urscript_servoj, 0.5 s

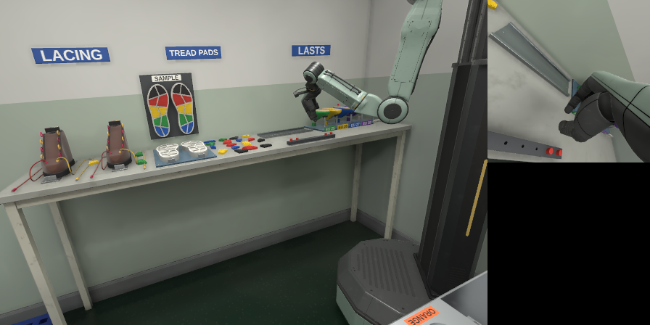R joints 7 2 122 -45 -104 28, 452 -198 927, -25 -23 -94, 48 -87 9, 8, tips 19 37 148, 21 76 150, 8 52 89, -13 48 80. Torso joints 671. Base. Camera 292 1084 1111, 38 -87 -31, -92 -38 -7
servoj([0.1305, 0.0345, 2.1277, -0.7913, -1.8120, 0.4941])
rq_move(238)
set_thumb([0.019, 0.037, 0.148])
set_index([0.021, 0.076, 0.150])
set_middle([0.008, 0.052, 0.089])
set_ring([-0.013, 0.048, 0.080])
set_torso([0.671])
set_base([0.000, 0.000, 0.0000])

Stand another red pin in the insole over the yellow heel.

servoj([-0.1600, 0.0711, 2.0086, -0.7989, -1.8148, 0.5368])
rq_move(237)
set_ring([-0.013, 0.048, 0.079])
set_base([0.000, 0.000, -0.0004])
